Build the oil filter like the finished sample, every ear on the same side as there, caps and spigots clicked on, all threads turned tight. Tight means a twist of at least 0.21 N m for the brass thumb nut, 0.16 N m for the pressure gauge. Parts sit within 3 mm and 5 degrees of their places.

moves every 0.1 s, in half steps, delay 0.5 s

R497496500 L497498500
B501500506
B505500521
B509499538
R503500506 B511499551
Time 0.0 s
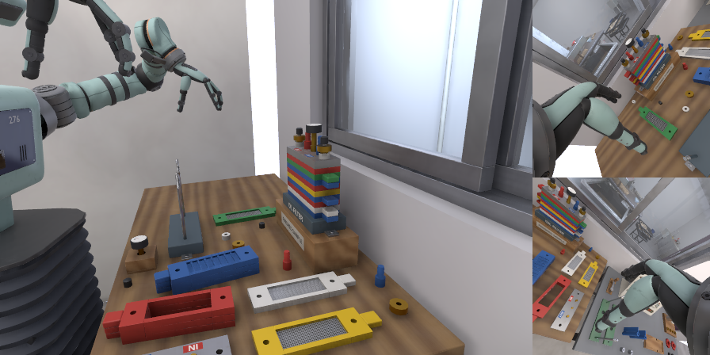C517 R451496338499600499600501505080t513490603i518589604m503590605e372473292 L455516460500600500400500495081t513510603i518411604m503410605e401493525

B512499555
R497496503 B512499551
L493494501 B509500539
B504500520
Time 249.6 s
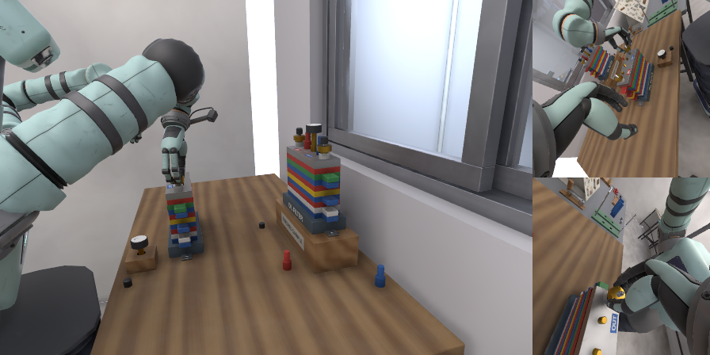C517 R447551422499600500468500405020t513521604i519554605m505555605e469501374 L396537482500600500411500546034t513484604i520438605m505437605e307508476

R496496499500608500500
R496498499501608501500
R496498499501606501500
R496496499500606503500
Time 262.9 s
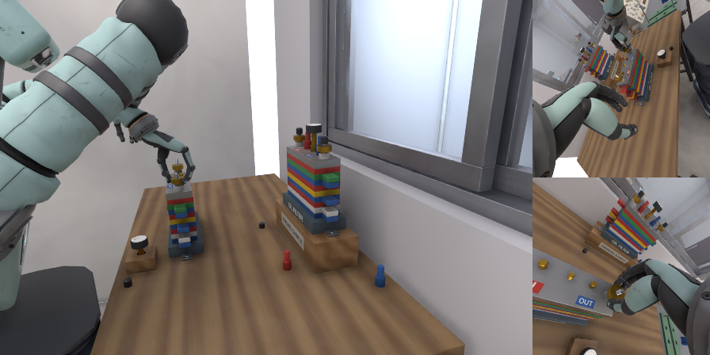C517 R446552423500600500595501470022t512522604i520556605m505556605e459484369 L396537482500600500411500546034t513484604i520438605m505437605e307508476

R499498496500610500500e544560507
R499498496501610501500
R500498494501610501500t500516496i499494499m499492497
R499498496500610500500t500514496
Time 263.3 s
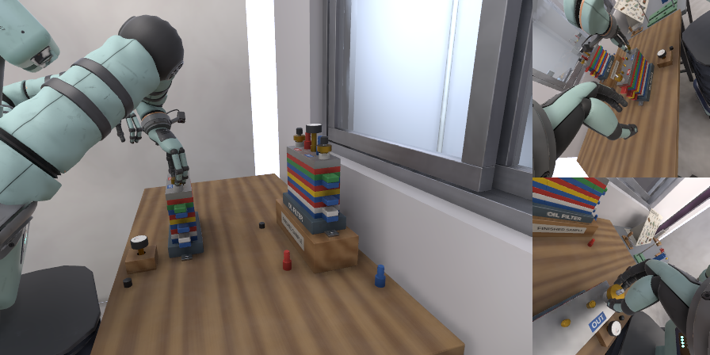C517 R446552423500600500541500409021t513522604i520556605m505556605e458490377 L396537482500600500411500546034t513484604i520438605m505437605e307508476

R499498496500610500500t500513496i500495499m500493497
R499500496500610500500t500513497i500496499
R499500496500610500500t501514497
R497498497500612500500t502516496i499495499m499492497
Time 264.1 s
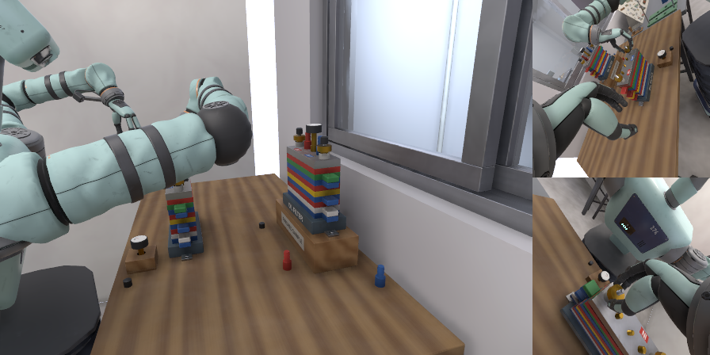C517 R446552423501600500405500468022t511521604i520556605m506556605e484523364 L396537482500600500411500546034t513484604i520438605m505437605e307508476

R497498497500604500500
R497498497501592501500
R497498497501582499500e494534511
R499498499501572499500e475586551
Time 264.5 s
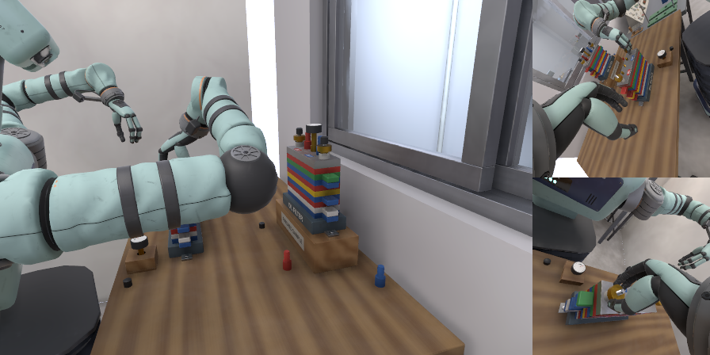C517 R446552422500600500413501550021t511522604i520555605m505557605e491536351 L396537482500600500411500546034t513484604i520438605m505437605e307508476

R499498499500564500500t504516495e465594564
R499498499499542501500t501508498i499497499m500495498e470560547
R497498497500512500500t499500500i499500500m500501500
R499498496501490499500t499499500i500501500
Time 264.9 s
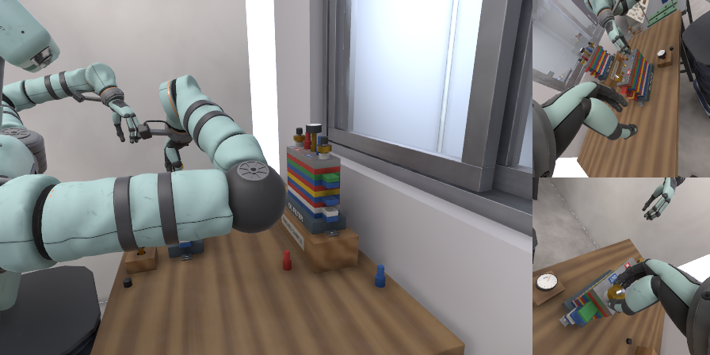C517 R446552422501600500467501594021t511523604i521556605m506557605e492539347 L396537482500600500411500546034t513484604i520438605m505437605e307508476

R499498496500478500500t500499500i500502500m500502500
R497498497497450500500t500498500i500502500m500502500
R499498499499414499500t500497500i500503500m500503500
R500498497499392499500t500493500i500506500m500506500
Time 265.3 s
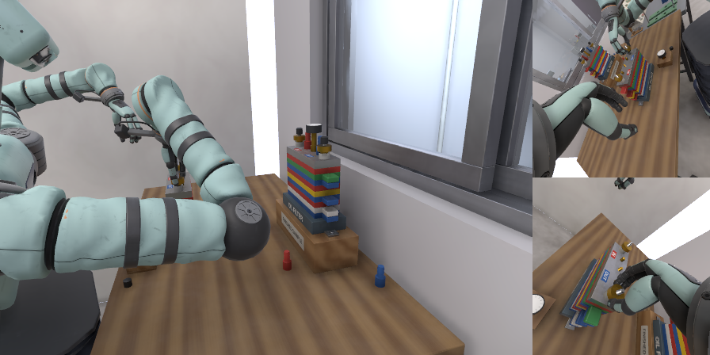C517 R446552423499600500497500600023t512521604i520557605m506558605e487553356 L396537482500600500411500546034t513484604i520438605m505437605e307508476

R500498497500386500500t501495500i500504500m500504500e497484520
R499496499500386500500i500503500
R499496499500386500500
R500496497500386500500
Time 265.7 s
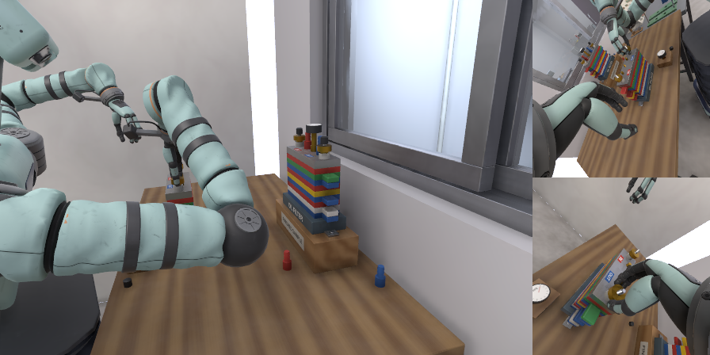C517 R446552422500600499459501591028t512519604i520559605m506561605e486555355 L396537482500600500411500546034t513484604i520438605m505437605e307508476

R499496496500386500500
R499496496501386499500
R500496497503386500500
R499496499501386501500
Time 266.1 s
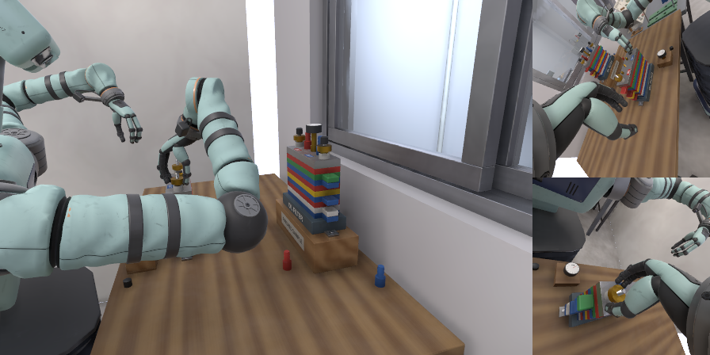C517 R446552423500600499404501528037t512514604i521564605m506565605e486547361 L396537482500600500411500546034t513484604i520438605m505437605e307508476

R497496497500386500500
R499496496501384499500e417374535 Le504500504
R501496496501384499500
R501496496501386499500
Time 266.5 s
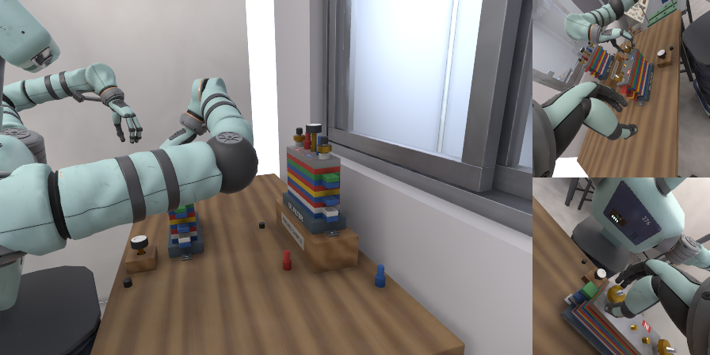C517 R446552422500600500417500445037t512514604i521564605m506565605e481524370 L396537482500600500411500546034t513484604i520438605m505437605e307508476

R500498497500386500500
R500498497500384500500
R499498496500384500500
R499496496500386500500
